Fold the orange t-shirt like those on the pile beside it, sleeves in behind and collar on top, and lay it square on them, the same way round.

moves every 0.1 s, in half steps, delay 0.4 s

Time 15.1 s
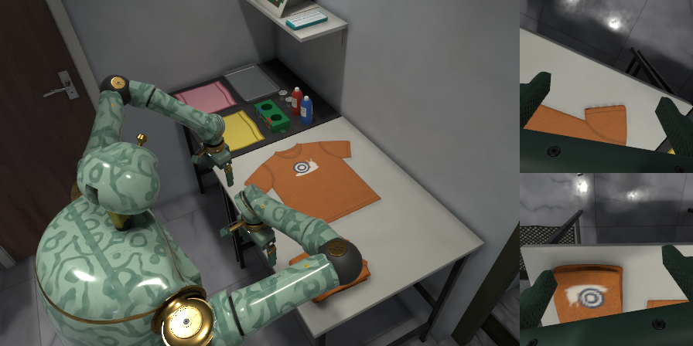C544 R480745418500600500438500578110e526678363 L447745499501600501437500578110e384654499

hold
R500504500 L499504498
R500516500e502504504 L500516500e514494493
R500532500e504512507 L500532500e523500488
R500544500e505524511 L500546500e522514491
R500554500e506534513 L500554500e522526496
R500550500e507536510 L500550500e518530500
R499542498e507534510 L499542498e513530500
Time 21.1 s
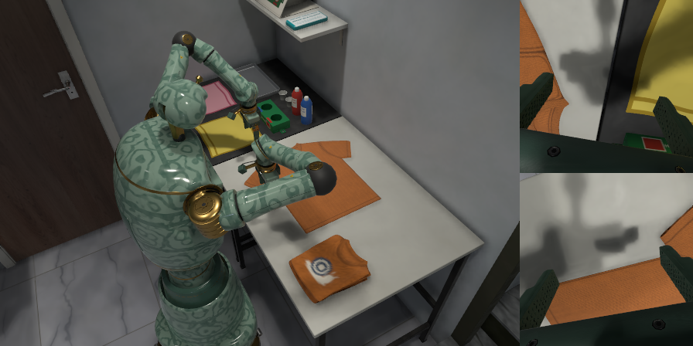C544 R487773500500600500462500593105e525698442 L470773585500600500462500593105e417671598

R531506487500530500496 L515506486499530498495e504532513
R533508486500532500500 L515506486499532498500e510522506
R535508485499534498495 L515508486500534500496e517518503
R537508484499536498500 L514510484500534500500
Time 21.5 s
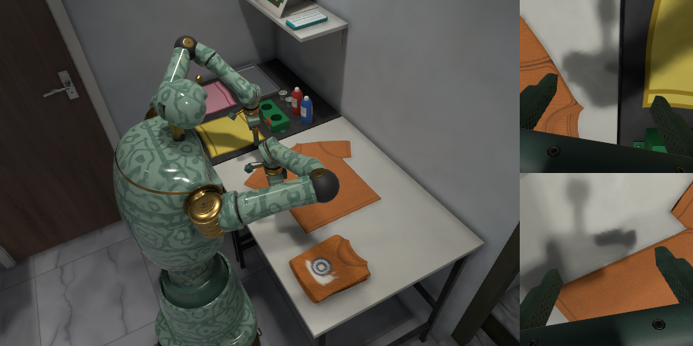C544 R493775498500600500481500598097e526699437 L473774583500600500481500598097e417677602

R537510484500536500495 L514510484500536500495
R539512483500536500500 L516512483500536500500
R539512483500536500495 L519512484500536500495
R539512483500536500500 L516512483499536498500
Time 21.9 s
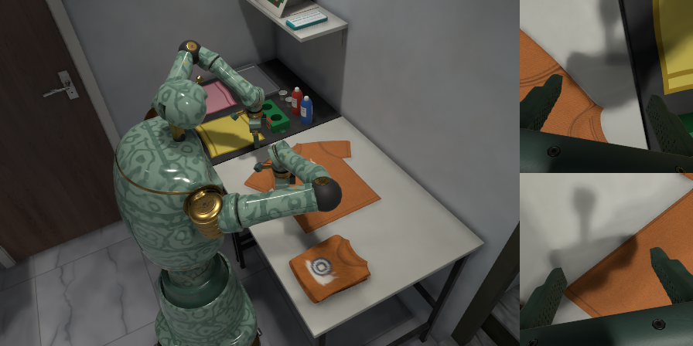C544 R501776495500600500506500600088e527701430 L477776580500600500506500600088e419683603

R537514484500536500496 L514514484499538498495
R537516484499538498500 L517516485499538498500
R537516484501536497495 L517516485500536500496
R537516484502534499500 L516516483500534500500
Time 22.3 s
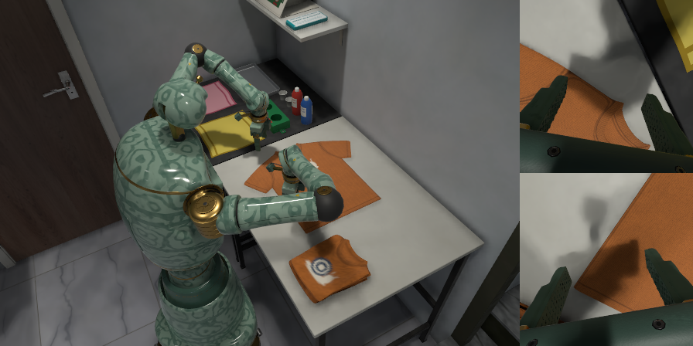C544 R509779491499600500533500595078e527704424 L480779577500600500533500594078e424685603

R537516484500534500496 L514516484500534500496e517524498
R535516485500534500500 L514516484500532500500
R533516486500532500497 L513518487500532500496
R531514487500530500500 L514516488499530498500
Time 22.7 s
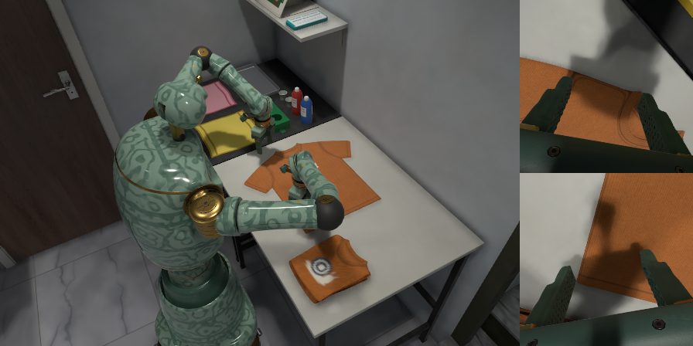C544 R517783488500600500557500582069e527707419 L484782573500600500558500582069e429689602

R527516487499528498497 L512516488499528498497
R526514489499526498500 L512514488499526498500
R526512489500524500497 L511512490500524500500
R522512491500520500500 L509510491502520499500
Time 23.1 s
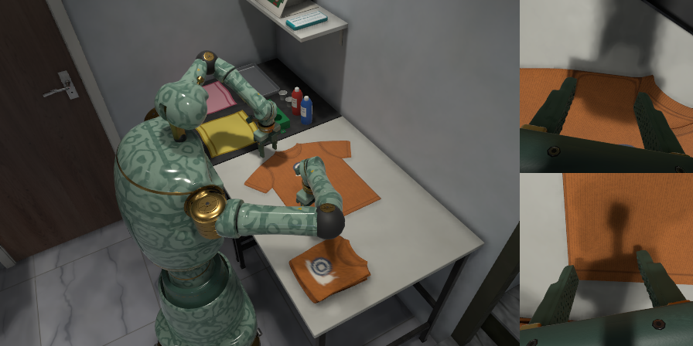C544 R525786485499600500576500565062e527710415 L487786570500600500576500565061e433693601

R516510492500516500500 L506510490500518500500
R511504495502510499500 L504506494
R504500498 L502502499500502500497
L500498500501500497497
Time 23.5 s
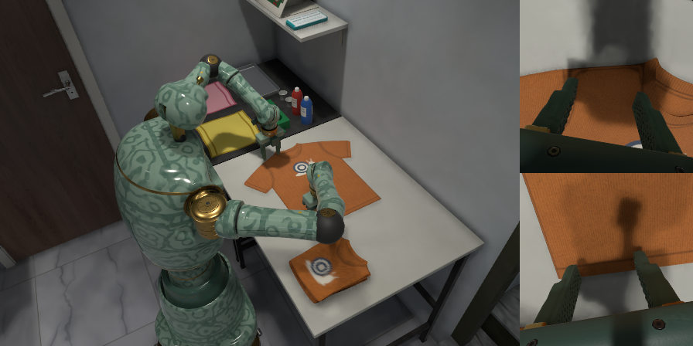C544 R531789482500600500587501550056e527713413 L490789568500600500587500550058e437696600

R497500499499500498500
L498498501500500500500
R500498500
hold
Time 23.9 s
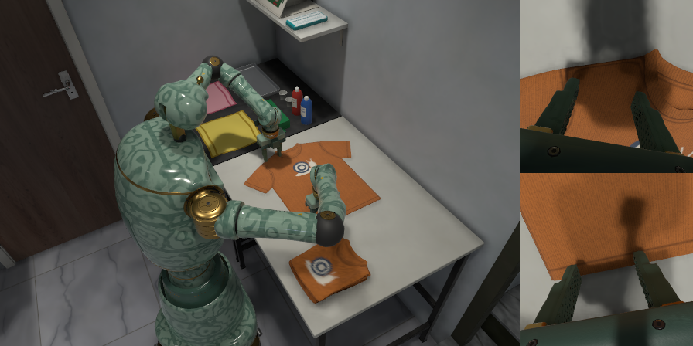C544 R533791482500600500590500544056e527714412 L491791567500600500590500544055e439698599

L499500498
hold
hold
hold
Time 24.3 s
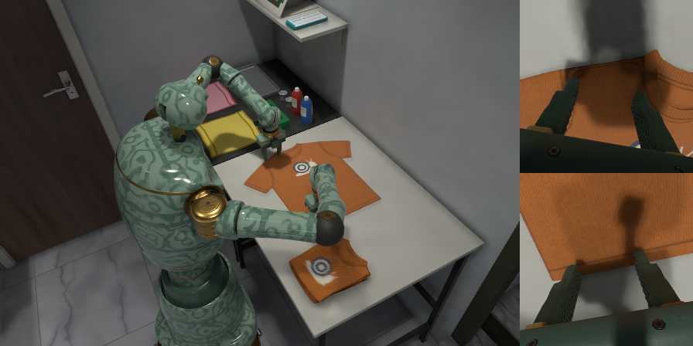C544 R533791482500600500590500544056e527714412 L491791567500600500590500544055e438697599

L500474500
L500450500
L498432501e479468504
L497424499
L500418500
L500420500
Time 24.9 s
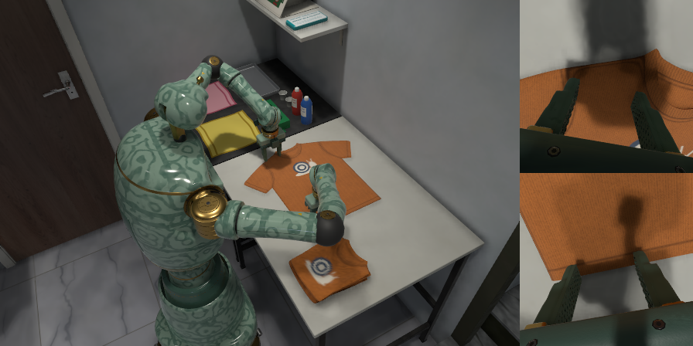C544 R533791482500600500590500544056e527714412 L491789567500600500590500544055e438696599

L500430500
L500442500
L500466500
hold
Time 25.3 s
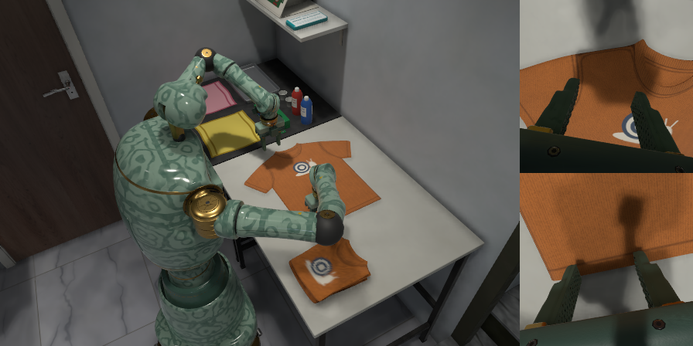C544 R533791482500600500590500544056e527714412 L491773567501600500590499544055e433688599

hold
hold
L498500501
L497500508502496499500
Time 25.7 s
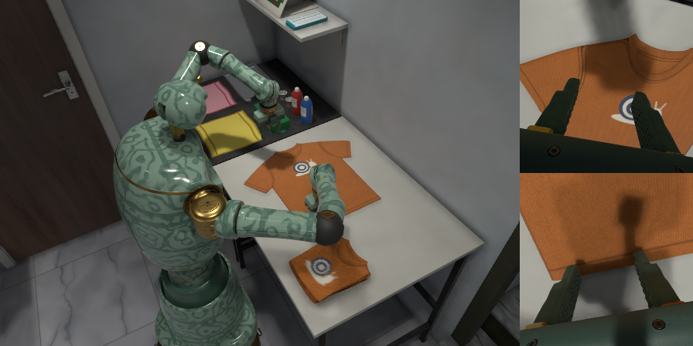C544 R533791482500600500590500544056e527714412 L491761567500600500590500544055e430681598

L496504520505492497500
L493506530506490495500
L490508538508486494500
L488510548511484490500e475492508
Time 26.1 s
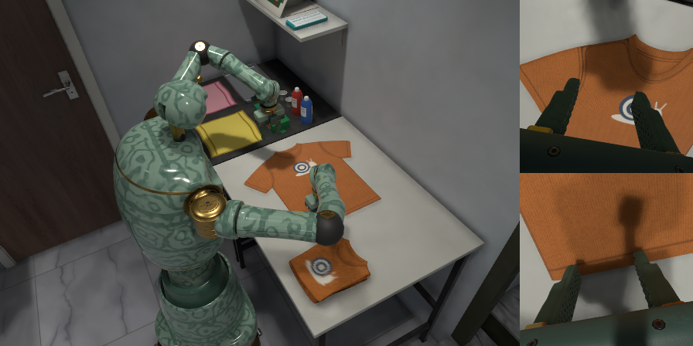C544 R533791482500600500590500544056e527714412 L491761568500600500590500544055e430681598

L484512557513482489500e470484506
L478512564513478489500e465482506
L476512568512476488500e462486508
L469514569511476486500e454490512
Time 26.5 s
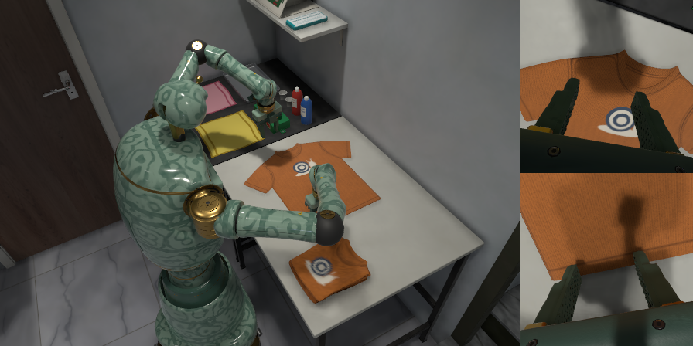C544 R533791482500600500590500544056e527714412 L489763575504600506585494552055e427681599

L463516570512476483500e448492512
L456518569508474480500e445492510
L451520562504474480500e440494510
L448522553500476478500e436494507
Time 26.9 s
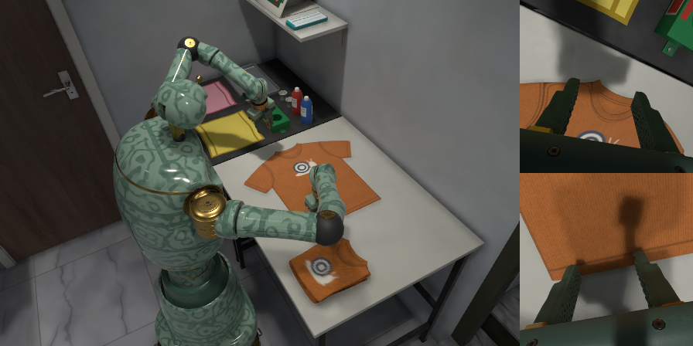C544 R533791482500600500590500544056e527714412 L485766589511598515574481564055e420678601

L454520538497480472500e434498506
L474510524492488466500e434506506
L501494511491498460500e436510505
L521480496489510456500e439510503
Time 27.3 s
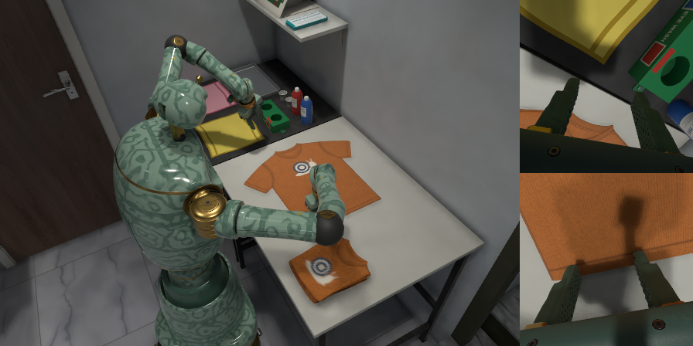C544 R533791482500600500590500544056e527714412 L475770603522595523557469576055e407677604

L529468481488518453500e443514502
L527458469483524453500e440518501
L522452460479526453500e438528502
L519446462476522452500e434540502
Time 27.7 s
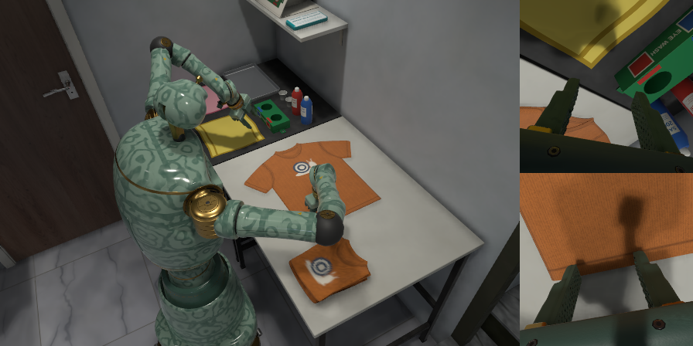C544 R533791482500600500590500544056e527714412 L472771608545587519543460581055e393677605

L516442465470518453500
L514442464465518457500e437574504
L512446456461522461500e452586506
L506460441461528470500e468594507
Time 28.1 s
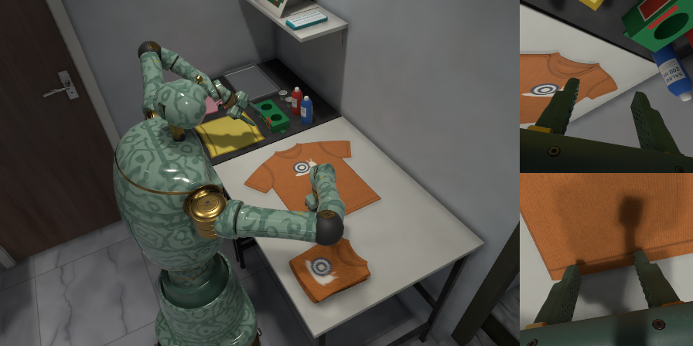C544 R533791482500600500590500544056e527714412 L477762601574567499541456580055e380681605

L504474427465536479500e484598508
Re500502500 L501488412470544488500e507596510
L500502406477548498500e526588512
L497514403484550508500e544580512
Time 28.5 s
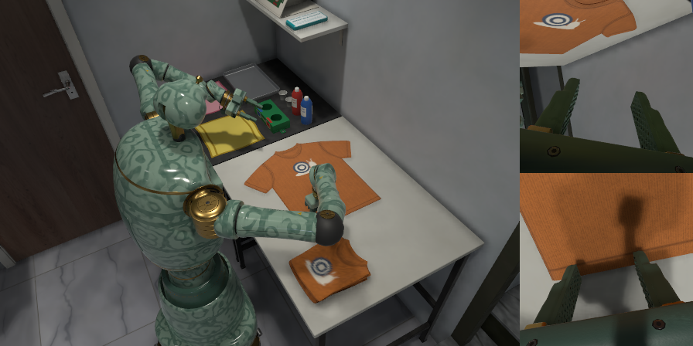C544 R533791482500600500590500544056e527714412 L480751592588538472542465584055e367695606

L493524405492552515500e557570512
L492534412502552521500e571556512
L492542421512548528500e579542510
L492546435522542531500e584528507
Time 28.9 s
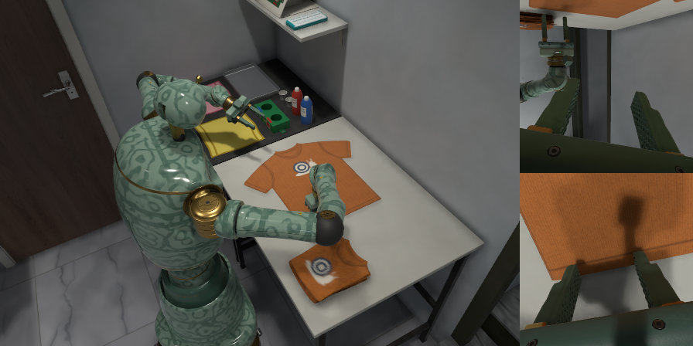C544 R533791482500600500590500544056e527714412 L480749573575524439566479572055e368715608

L494548452530536534500e588514506
L498548470537530535500e589500505
L503546487546522533500
L508540503550514529500
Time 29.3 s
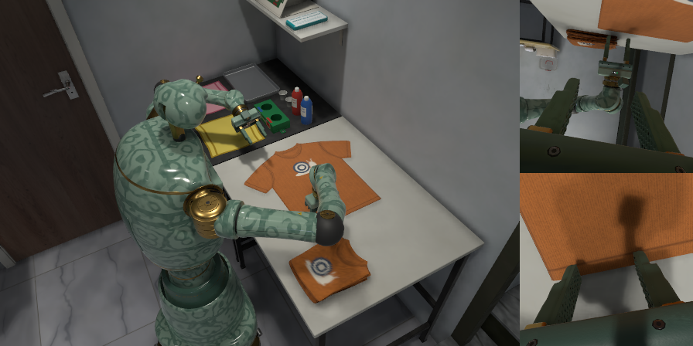C544 R533791482500600500590500544056e527714412 L479757555543537417590492543055e382728610

L514532515551508526500
L517522525554502522500
L520514532554498518500
L523506538551494513500
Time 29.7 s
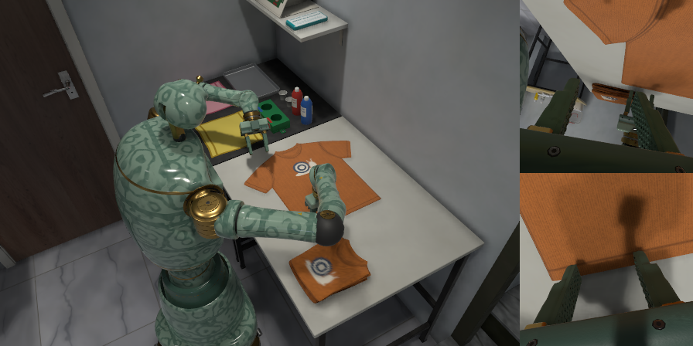C544 R533791482500600500590500544056e527714412 L479768549514567427597507524055e400729611

L524498539546490508500
L523492538543490505500
L522488536539490503500
L520486532533490499500
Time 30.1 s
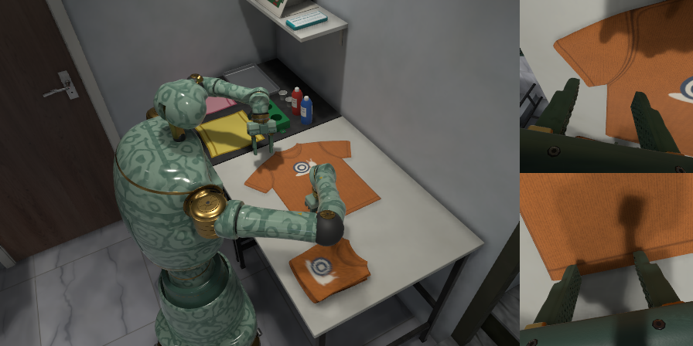C544 R533791482500600500590500544056e527714412 L483772555500590457595513528055e416723610

L515486526526490498500
L512488521520492499500
L509492513513496500500
L504494507509498500500
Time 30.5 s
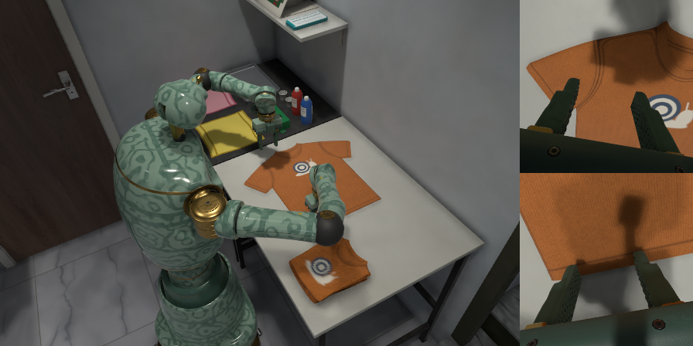C544 R533791482500600500590500544056e527714412 L488771563499599486592506539055e426715607

hold
hold
L499500498
hold
